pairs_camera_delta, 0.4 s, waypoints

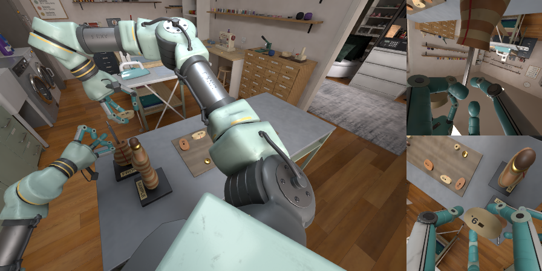R -267 -81 525, 31 58 76, -81 57 -10, 53, tips 0 -31 146, 32 16 146, -32 16 146. L -371 3 557, 15 -56 81, -74 48 47, 9, tips 0 0 147, 17 -9 108, -16 -10 108. Base. Head -59 42. Camera 598, 0 -74 -67

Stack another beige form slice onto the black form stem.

R: position x=-68 y=-1 z=-7 rotation rx=+0.2 ry=-0.5 rz=-0.2 grip=-15 thumb thumb_x=+0 thumb_y=+0 thumb_z=+0 index index_x=-6 index_y=-1 index_z=-1 middle middle_x=+6 middle_y=-1 middle_z=-1 | L: position x=-1 y=+0 z=+0 grip=+1 thumb thumb_x=+0 thumb_y=+0 thumb_z=+0 index index_x=+0 index_y=+0 index_z=+0 middle middle_x=+0 middle_y=+0 middle_z=+0 | base forward=+0 left=+0 turn_left=+0.0
